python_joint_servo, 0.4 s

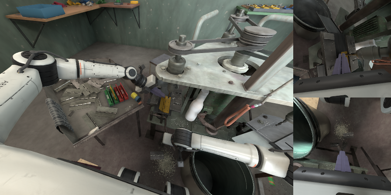R joints 54 26 -97 104 -142 77 87, 384 -73 438, 24 0 -97, 0 100 0, 0. L joints 86 33 -111 79 124 -28 28, 595 39 611, 27 -65 -70, 0 -73 68, 1. Torso joints 112. Head 15 48. Camera 146 20 1080, 65 17 -74, 26 -97 0
right.servo_j([0.939, 0.457, -1.692, 1.821, -2.478, 1.341, 1.523])
right.gripper.move(0.000)
left.servo_j([1.500, 0.574, -1.932, 1.374, 2.173, -0.484, 0.492])
left.gripper.move(0.001)
torso.move(0.112)
head.move(0.261, 0.837)

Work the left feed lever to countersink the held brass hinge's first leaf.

right.servo_j([0.942, 0.463, -1.689, 1.833, -2.482, 1.345, 1.526])
left.servo_j([1.462, 0.526, -1.878, 1.224, 2.250, -0.563, 0.375])
left.gripper.move(0.000)
